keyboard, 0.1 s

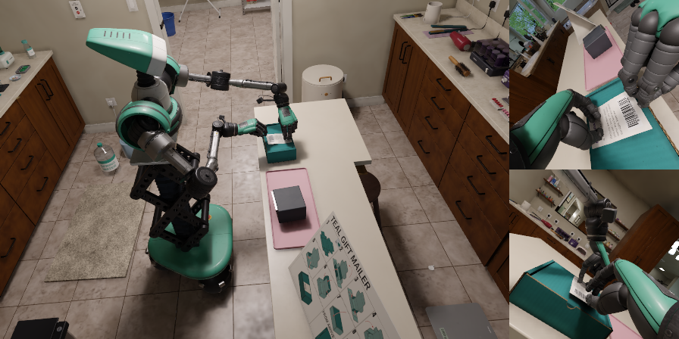R -45 1016 1319, 63 76 13, 75 -65 15, 1, tips 15 37 124, 24 54 126, 6 53 126, -10 40 66, -21 39 60. L 59 1045 1331, 1 100 0, -29 0 96, 16, tips 15 -31 124, 23 -61 125, 7 -62 125, -10 -40 66, -21 -39 59. Base. Camera 2007, -6 68 73, 100 8 0

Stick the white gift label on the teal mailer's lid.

R> d15 f5 w2 x1 thumb 0 1 0 L> x4 index 0 -1 1
